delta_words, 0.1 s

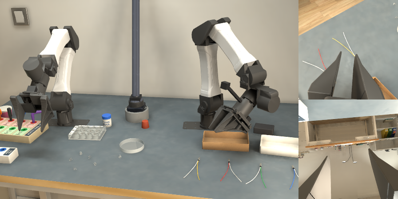R -433 548 1160, -10 51 -85, 99 6 -8, 75. L 182 546 1094, -67 61 -43, -48 10 87, 26. Camera 669, -2 37 93, 100 5 0

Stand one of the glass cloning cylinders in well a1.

L left 31 up 2 near 6 tipnear 7 cw 17 tipright 10
